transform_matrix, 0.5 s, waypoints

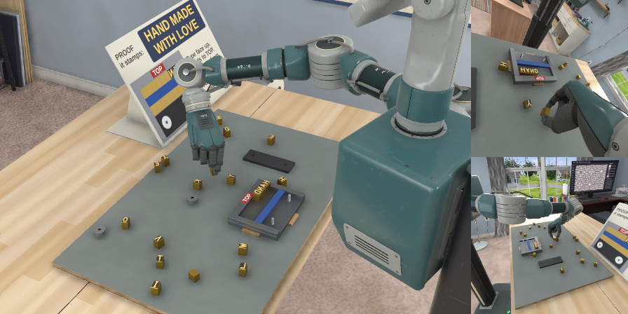R 552 -31 70, 0 -1 -100, -91 42 -1, 5, tips 15 33 124, 15 61 125, 6 44 66, -10 41 59, -21 40 53. Camera -283 707 885, 59 -57 -58, -70 -72 0
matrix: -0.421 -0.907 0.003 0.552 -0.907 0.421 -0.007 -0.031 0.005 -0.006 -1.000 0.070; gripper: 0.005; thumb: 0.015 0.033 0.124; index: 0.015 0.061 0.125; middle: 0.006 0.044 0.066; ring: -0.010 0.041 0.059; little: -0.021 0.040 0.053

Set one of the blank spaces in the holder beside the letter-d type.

matrix: 0.189 -0.982 -0.002 0.435 -0.982 -0.189 -0.009 -0.031 0.009 0.004 -1.000 0.081; gripper: 0.000; thumb: 0.016 0.040 0.122; index: 0.016 0.055 0.123; middle: 0.006 0.044 0.064; ring: -0.010 0.041 0.058; little: -0.021 0.041 0.052
